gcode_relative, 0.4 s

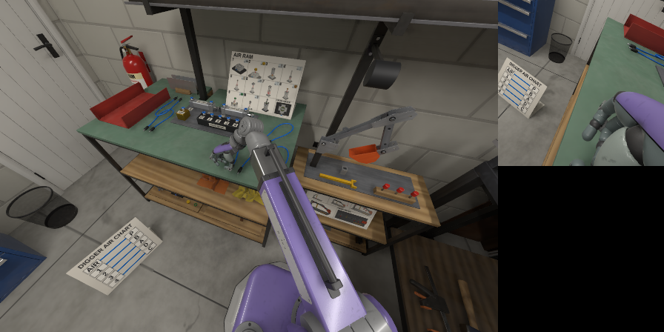R 404 456 852, -26 -2 -96, 12 99 -5, 9, tips 17 28 104, 18 68 105, 6 37 87, -8 31 78, -18 32 71. Base. Head 20 50. Camera 28 199 1394, 60 22 -77, 34 -94 0

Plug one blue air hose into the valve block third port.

G91 G1 X66.1 Y-59.9 Z10.7 A3.9 B-1.3 C-0.6 S9.2
